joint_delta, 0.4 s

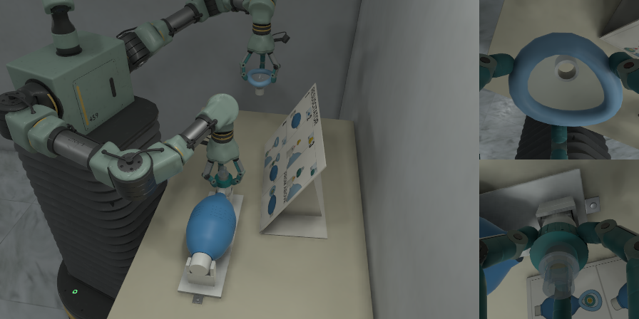R joints 83 6 -79 88 -141 124 153, 482 41 106, 0 0 -100, 43 90 0, 44, tips 0 -30 145, 28 11 146, -23 19 146. L joints 133 72 -117 104 -119 125 -26, 405 447 240, 0 0 -100, 98 -22 0, 92, tips 0 57 146, 46 -26 147, -45 -26 146. Torso joints 314. Base. Camera 918 -710 881, -35 69 -63, 89 46 1

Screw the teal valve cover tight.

R497499505500493508532499t500498500i501501500m499500500 L501500500500500500500485t500455488i454530480m550534473 B500500500
